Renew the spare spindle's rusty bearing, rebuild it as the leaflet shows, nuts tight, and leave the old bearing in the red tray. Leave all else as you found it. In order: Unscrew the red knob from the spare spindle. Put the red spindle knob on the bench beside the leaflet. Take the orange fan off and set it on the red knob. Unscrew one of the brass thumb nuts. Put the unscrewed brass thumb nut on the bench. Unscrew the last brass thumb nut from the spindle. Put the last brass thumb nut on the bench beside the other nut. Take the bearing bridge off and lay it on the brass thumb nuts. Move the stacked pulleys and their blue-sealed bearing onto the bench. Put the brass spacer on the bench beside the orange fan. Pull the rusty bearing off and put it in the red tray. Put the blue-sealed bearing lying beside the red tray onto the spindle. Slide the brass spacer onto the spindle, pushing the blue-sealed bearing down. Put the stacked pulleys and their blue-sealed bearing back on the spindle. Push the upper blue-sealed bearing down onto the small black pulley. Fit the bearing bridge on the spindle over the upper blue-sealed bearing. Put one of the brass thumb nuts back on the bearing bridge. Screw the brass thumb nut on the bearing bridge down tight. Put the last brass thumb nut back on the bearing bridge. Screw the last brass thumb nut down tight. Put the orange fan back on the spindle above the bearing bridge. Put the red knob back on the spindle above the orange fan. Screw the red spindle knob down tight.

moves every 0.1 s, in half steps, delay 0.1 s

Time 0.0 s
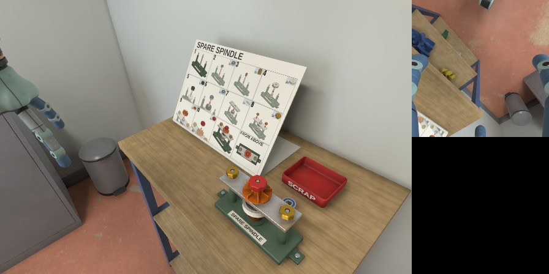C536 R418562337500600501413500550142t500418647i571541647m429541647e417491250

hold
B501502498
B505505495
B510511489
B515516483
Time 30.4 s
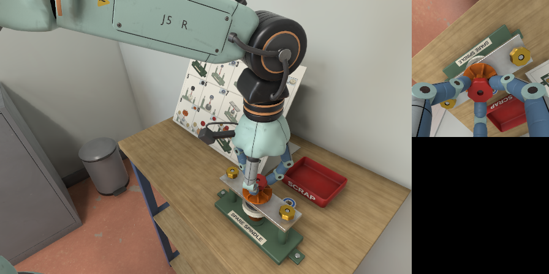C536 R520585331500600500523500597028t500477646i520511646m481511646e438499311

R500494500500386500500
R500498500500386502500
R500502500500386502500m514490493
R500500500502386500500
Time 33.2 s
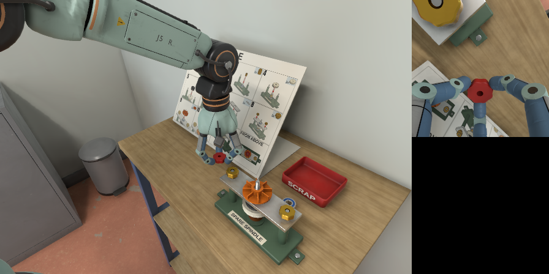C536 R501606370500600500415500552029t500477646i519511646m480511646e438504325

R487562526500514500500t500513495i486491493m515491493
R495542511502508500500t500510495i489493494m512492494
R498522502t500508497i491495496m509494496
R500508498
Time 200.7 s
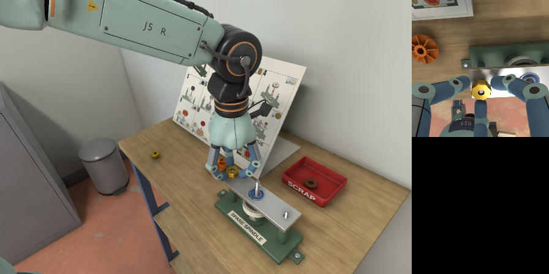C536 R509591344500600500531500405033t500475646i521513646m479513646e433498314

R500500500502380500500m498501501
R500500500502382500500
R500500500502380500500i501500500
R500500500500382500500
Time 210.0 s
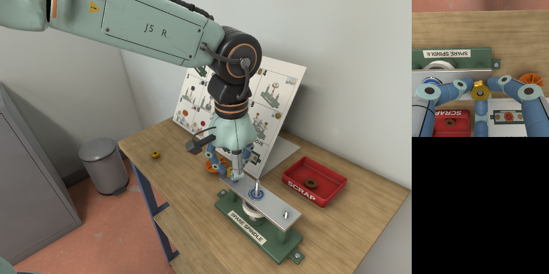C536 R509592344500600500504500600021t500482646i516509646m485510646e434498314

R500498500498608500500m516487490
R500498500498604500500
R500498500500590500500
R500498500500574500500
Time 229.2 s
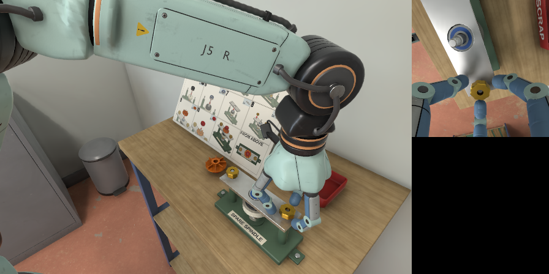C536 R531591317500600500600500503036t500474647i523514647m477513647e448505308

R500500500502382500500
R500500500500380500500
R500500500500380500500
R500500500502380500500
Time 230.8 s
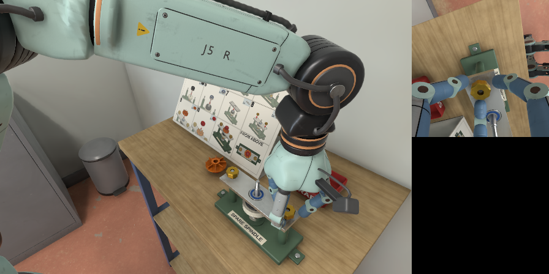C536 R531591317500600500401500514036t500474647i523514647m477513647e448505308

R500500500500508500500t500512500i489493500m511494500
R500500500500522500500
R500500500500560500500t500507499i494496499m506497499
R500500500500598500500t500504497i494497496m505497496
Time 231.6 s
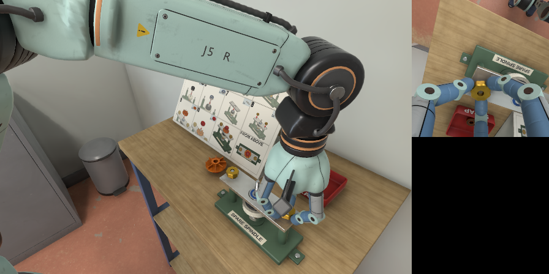C536 R531591317500600500467500594021t500482646i517508646m484510646e448505308

R502498500500618500500
R502498500498618500500i482493490m515488491
R502498500498618500500
R502498500498618500500
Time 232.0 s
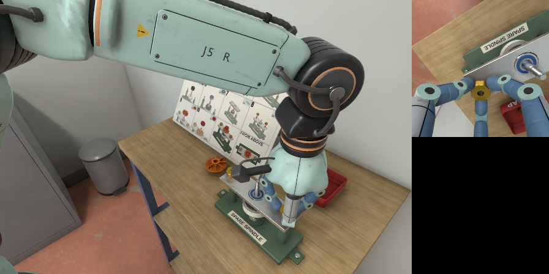C536 R531591317500600500551500586021t500482646i517508646m484510646e448505308

R502498500498620500500i482494491m514489491
R502498500498618500500
R502498498500618500500
R502498498500618498500
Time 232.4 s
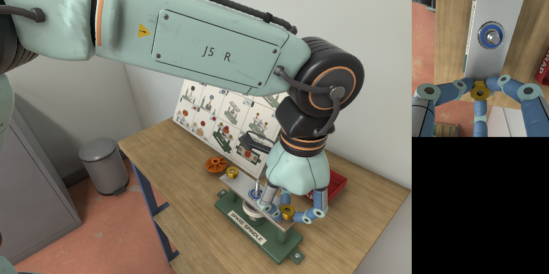C536 R531591317500600500599500515021t500481646i516508646m484509646e448505308

R502498498498620500500
R500498498498620500500t500513494i482495491m514489491
R500498498498618500500
R500498498498618500500
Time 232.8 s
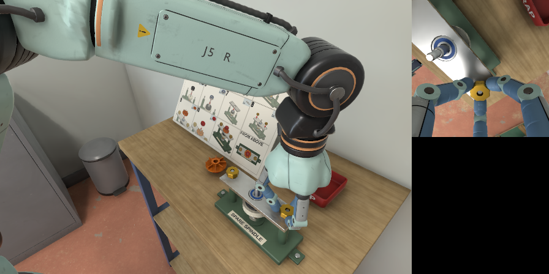C536 R531591317500600500573500432021t500481646i516508646m484509646e448505308

R500498498498618500500
R500498498498620500500
R500498498498620500500
R500498498498618500500
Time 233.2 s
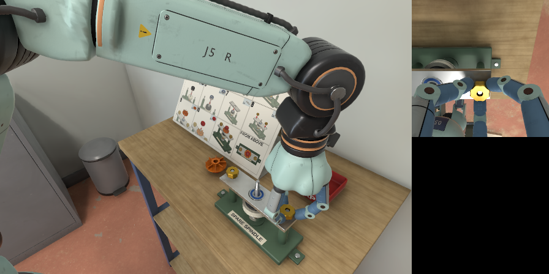C536 R531591317500600500493500400021t500481646i515509646m483509646e449505308

R500498500498618500500
R498498500498620498500
R498498500498618498500
R498498500500612500500
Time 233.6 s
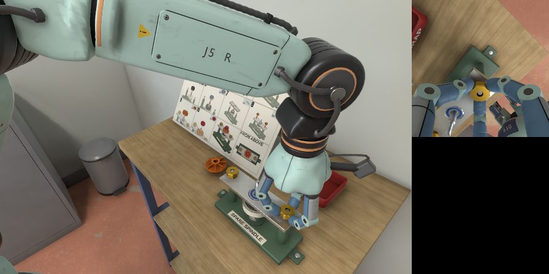C536 R531591317500600500419500442021t500482646i515509646m483509646e448505308

R500498500500568500500
R500498502500526500500
Ri484494492m517489491
hold
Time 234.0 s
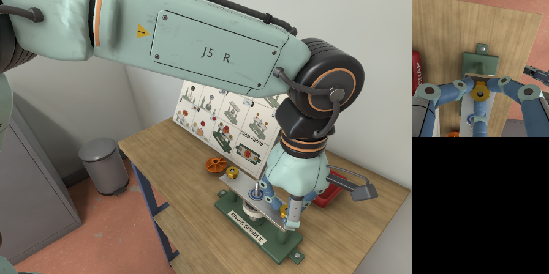C536 R531591317500600500405500470021t500482646i515509646m483509646e448505308

R500498502500498500500t500509496i488495494m513491493
R500498500500492500500t500503499i496498498m504497498
R500498500500478500500t500499500i501500500m499500500
R500498502500440500500t500497500i503501500m497502500
R498498502500402500500t500495500i504502500m496502500
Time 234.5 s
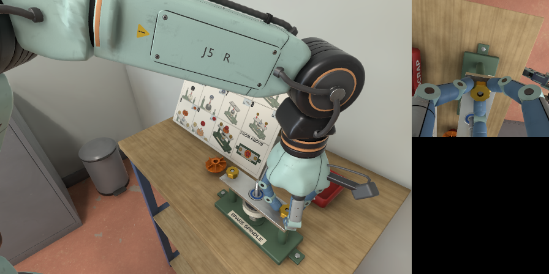C536 R531591317500600500410500457024t500480646i516510646m481510647e448505308

R498500500500384500500t500494500i506503500m496504500
R500500498502382500500i506503500m497503500
R500500500502382500500i504501500
R500500500502382500500
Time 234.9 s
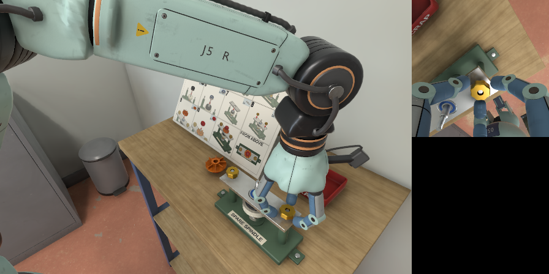C536 R531591317500600500473500404035t500474646i522513646m477513646e448505308

R500500500500384500500
R500500500500380500500
R500500500502382500500
R500500500502384500500
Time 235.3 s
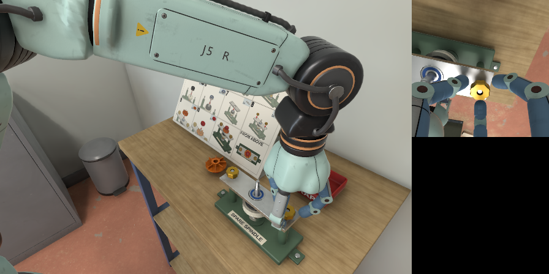C536 R531591317500600500557500418036t500474646i523513646m477513646e448505308

R500500498500382500500
R500500500500382500500
R500500500502380502500
R500500500502380502500
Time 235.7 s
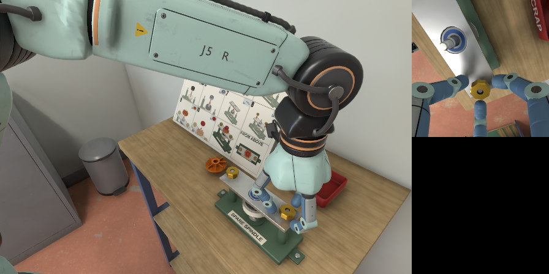C536 R531591317500600500600500492036t500474646i523513646m477513646e448505308

R500500500500382500500
R500500500500382498500
R500500500502380500500
R500500500502384502500
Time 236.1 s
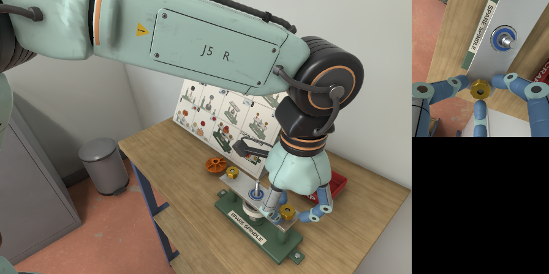C536 R531591317500600500569500572036t500474646i523513646m477513646e448505308

R500500500502380500500
R500500500502382500500
R500500500500382500500
R500502500500382500500
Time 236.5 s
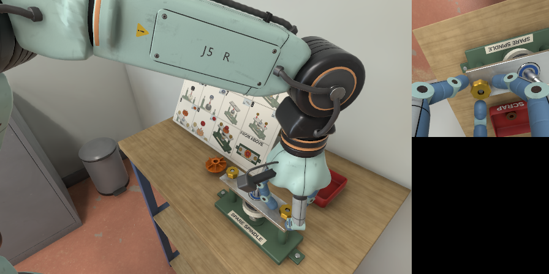C536 R531591317500600500488500599036t500474646i523513646m477513646e448505308

R500500500502382500500
R500500500502380500500
R500500500502382498500
R500500500502390498500
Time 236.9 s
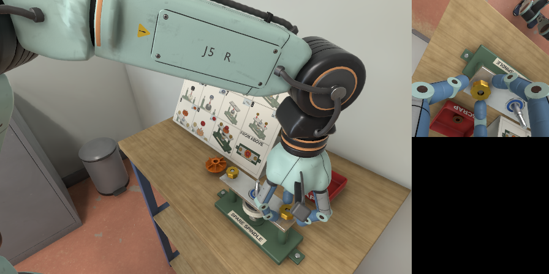C536 R531591317500600500415500553036t500474646i523513646m477513646e448505308

R500500500500432500500
R500500500500476500500
hold
hold
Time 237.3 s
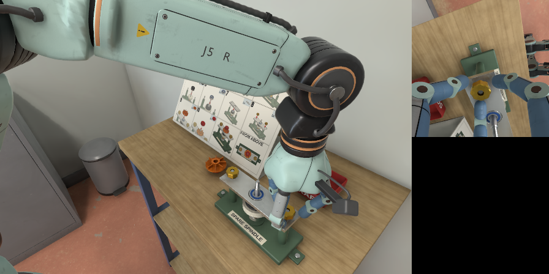C536 R531591317500600500401500514036t500474646i523513646m477513646e448505308

R500500500500508500500t500505500i495498500m505497500
R500500500500522500500t500511500i490495500m510494500
R500500500498560500500t500511500m510494500
R500500500498598500500t500503500i498499500m502499500
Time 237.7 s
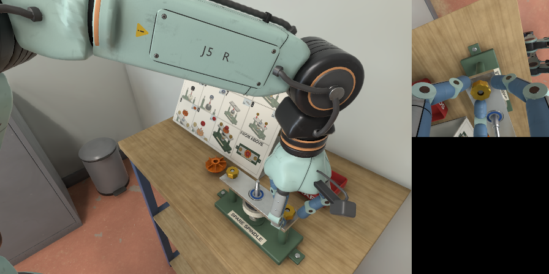C536 R531591317500600500404500527025t500480647i518510647m482510647e448505308

R500500500498614500500t500504497i494497496m506496496
R500502500500620500500t500509494i487493492m512492492
R500502500500620500500t500513493i483492490m516489490
R500498500498618500500t500512494
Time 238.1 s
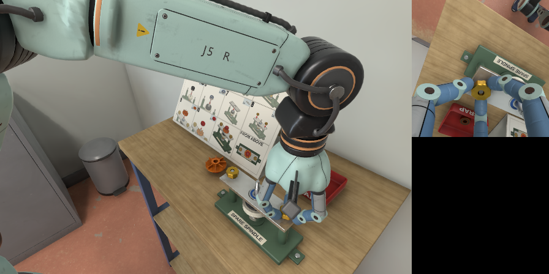C536 R531591317500600500457500590021t500482646i517508646m484510646e448505308

R500498500498618500500t500511495i484494492
R500498500500618500500m514490492
R502498500500620500500i484495492
R502498500498620500500
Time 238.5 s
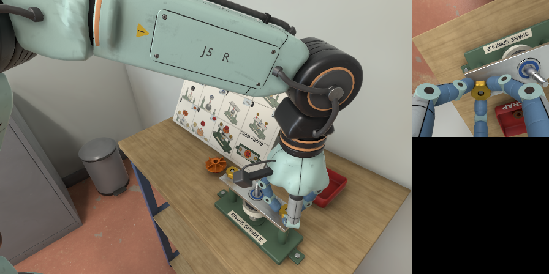C536 R531591317500600500542500591021t500482645i517508645m484510646e448505308

R502498500498618500500
R502498500500620500500
R502498500500620500500
R502498500498618500500
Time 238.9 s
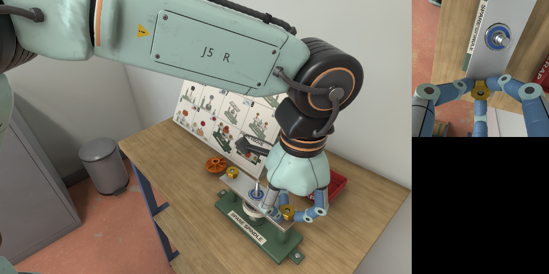C536 R531591317500600500597500524021t500482646i517508645m484510646e448505308

R502498500498618500500
R502498500498620500500i483496493m513490492
R502498498498616500500
R502498498498620498500
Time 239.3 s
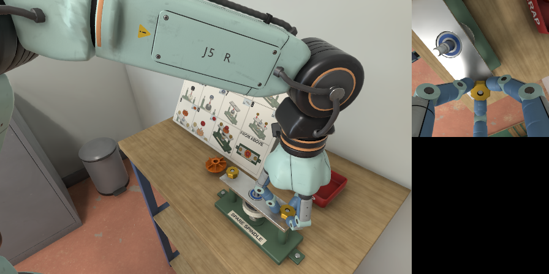C536 R531591317499600500581500441021t500481646i516508645m484509646e449505308

R502498498498620498500
R500498498498620500500
R500498498500620500500
R500498498498620500500
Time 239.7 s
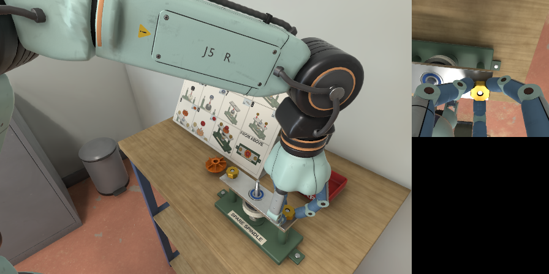C536 R531591317500600500505500400021t500481646i516508645m483509646e448505308

R500498498498618500500
R500498500498620500500
R498498500498618500500i486495492m516490491
R498498500498612500500
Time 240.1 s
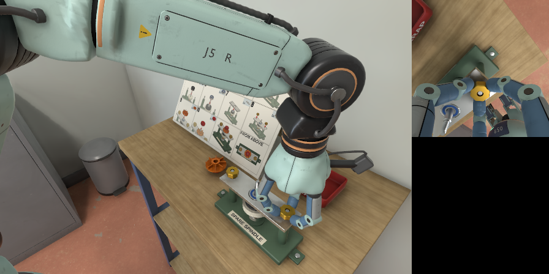C536 R531591317500600500426500433021t500482646i515509645m482509646e448505308

R500498500500570500500
R500498500500524500500
hold
hold
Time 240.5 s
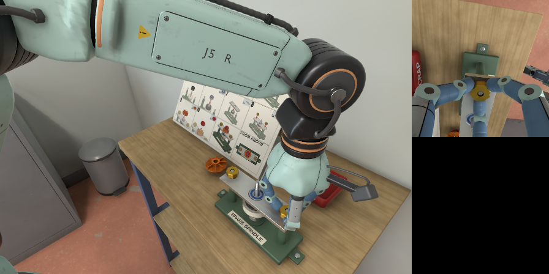C536 R531591317500600500405500470021t500482646i515509645m483509646e448505308

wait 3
R498496502
hold
hold
R498496500500492500500t500509496i489496495m512493494
R498496500500478500500t500503498i496499498m504498498
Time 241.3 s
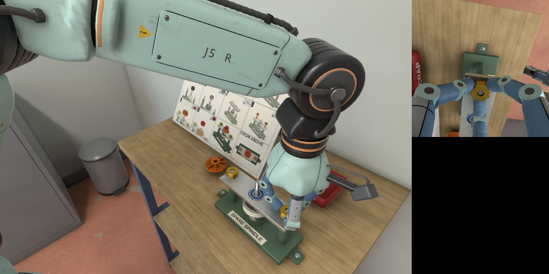C536 R531591317500600500405500469021t500482646i516509645m483509646e448505308

R498496500500440500500t500499500i501500500m499501500
R498498500502402500500t500497500i503501500m498502500
R500498500502386500500t500496500i504502500m496503500
R500500500502382500500
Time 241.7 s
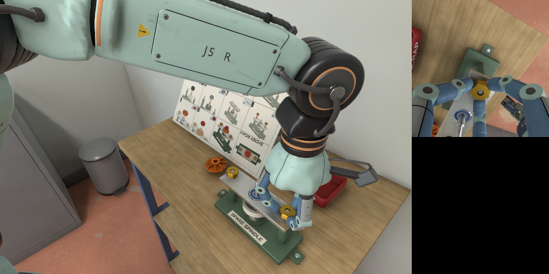C536 R531591317500600500433500425026t500479646i518511646m481510646e448505308

R500500500502378500500t500497500
R500500500502380500500t500498500i502501500
R500500500500380500500t500498501i502501501m499501501
R500502500500380500500t500498501i502501501m499501500
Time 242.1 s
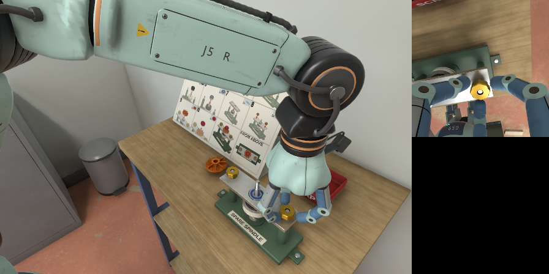C536 R531591317500600500516500401033t500476646i520512646m478512646e448505308

R500502500502380500500i502501501
R500500500502380500500m500501500
R500500500502380500500
R500500500502382500500
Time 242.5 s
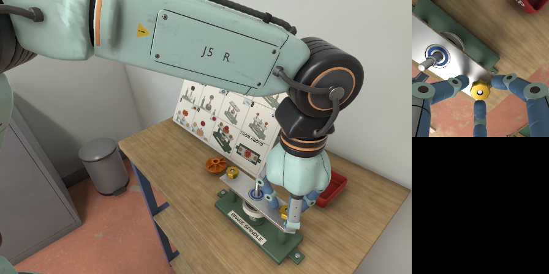C536 R531591317500600500588500452036t500474647i522513647m477513646e448505308

R500500500500384500500
R500500500500380500500
R500500500502380500500
R500500500502380500500
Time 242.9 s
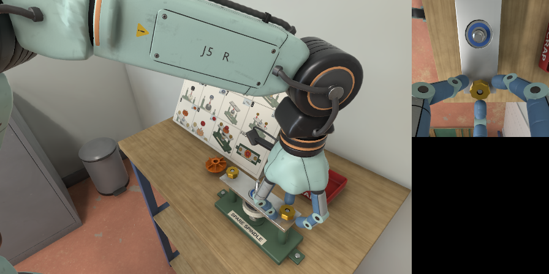C536 R531591317500600500593500538036t500474647i522513647m477513647e448505308

R500500500500382500500
R500500500500378500500
R500500500500380500500
R500500500502382500500
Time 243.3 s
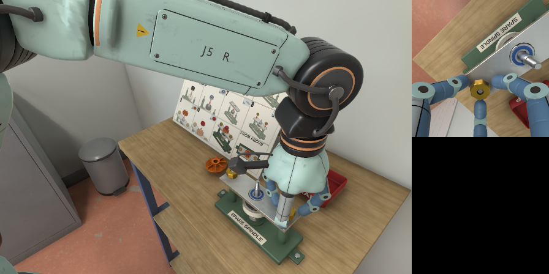C536 R531591317500600500529500596036t500474647i522513647m477513647e448505308

R500500500502380500500
R500500500500390500500
R500500500500430500500
R500500500500474500500
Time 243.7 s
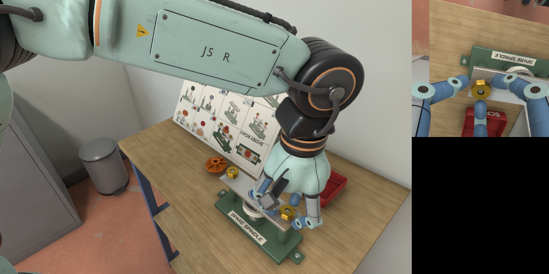C536 R531591317500600500450500587036t500474647i522513647m477513647e448505308

hold
hold
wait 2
R500502500
hold
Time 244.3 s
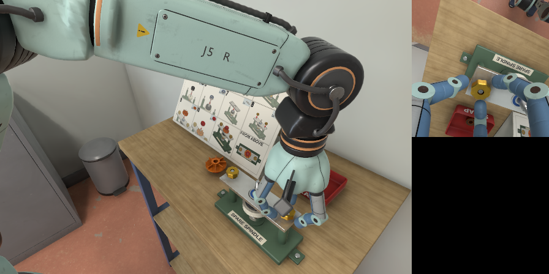C536 R531591317500600500446500584036t500474647i522513647m477513647e448505308

R500502500
hold
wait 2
R500500500500508500500t500512500i490494500m510494500
R500500500500522500500
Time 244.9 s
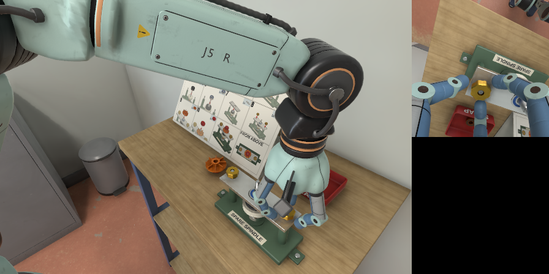C536 R531591317500600500446500584036t500474647i522513647m477513647e448505308

R500500500500556500500t500511500i490494500m510494500
R500500500500588500500t500504497i495497497m504497497
R500502500498604500500t500510493i487493491m511493492
R500502500498608500500t500516490i479489486m518489487
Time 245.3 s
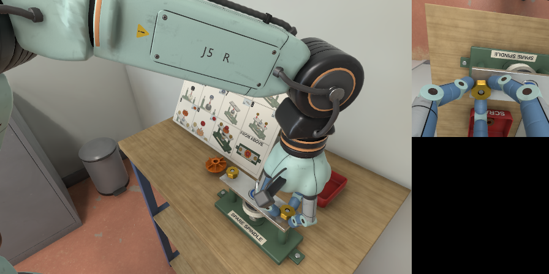C536 R531591317500600500491500600023t500481648i518510648m484510647e448505308

R500500500500608500500t500515492
R500498500500606500500i480491489m517489490
R502498500498610500500
R502498500498604500500m516489490
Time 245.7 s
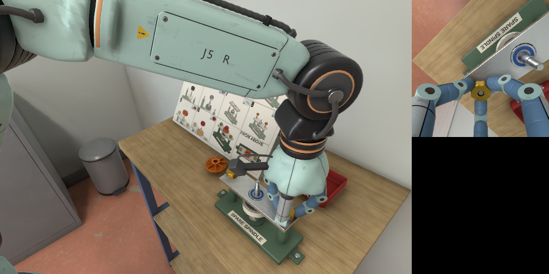C536 R531592317500600500565500576020t500482646i517508646m485510646e448505308

R502498500500592500500
R502498500500574500500
R502498500500568500500
R502498500498564500500
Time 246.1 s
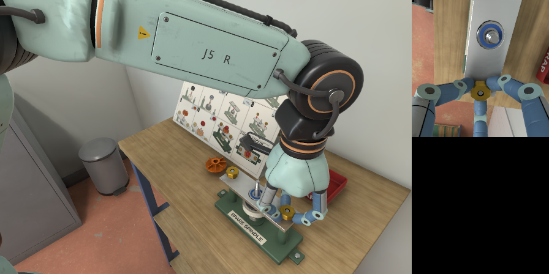C536 R531592317500600500598500521020t500482646i517508646m484509646e448505308

R502498500498564500500
R502498500500564500500
R502496500500564498500i480493489m516489490
R502496500498566498500
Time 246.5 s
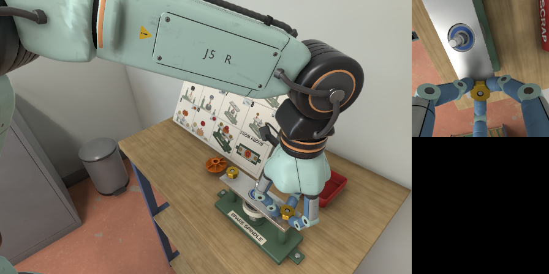C536 R531592317499600500596501473020t500481646i517508646m484509646e448505308

R502498500498566500500
R502498498500564500500
R500496498500566500500
R500496498500566500500
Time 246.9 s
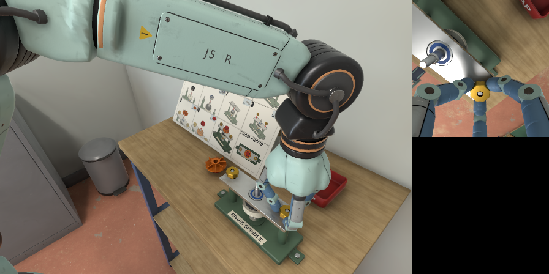C536 R531592317500600500572500431020t500481646i516508646m484509646e448505308

R500498498498566500500
R500496498498564500500t500513493i483494491m515490491
R500496500500566500500t500515493i480494490m516488490
R500498500500566498500
